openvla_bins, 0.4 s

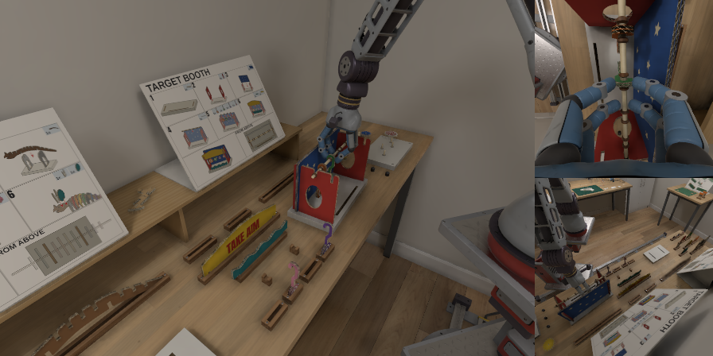R 200 -71 892, -12 83 54, -83 -38 41, 21, tips 18 -18 146, 18 19 146, -18 14 145, -18 -13 145. Base. Camera 1387, -2 -84 -55

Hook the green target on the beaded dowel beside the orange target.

128 129 128 128 128 128 46 128 124 129 128 133 129 128 129 128 128 127 128 128 128 128
